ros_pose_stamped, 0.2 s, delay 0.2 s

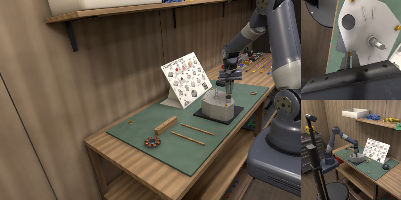R 397 -243 132, 0 -1 -100, 83 56 0, 9. Base. Camera -8 766 581, 66 -64 -40, -73 -67 -13
pose: {position: {x: 0.3969, y: -0.2429, z: 0.1321}, orientation: {x: 0.466, y: 0.885, z: -0.002, w: 0.004}}
gripper: {position: 0.0086}
base: {forward: 0.0000, left: 0.0000, turn_left: 0.000}

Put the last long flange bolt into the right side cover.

pose: {position: {x: 0.3969, y: -0.2432, z: 0.1260}, orientation: {x: 0.468, y: 0.884, z: -0.002, w: 0.004}}
gripper: {position: 0.0000}
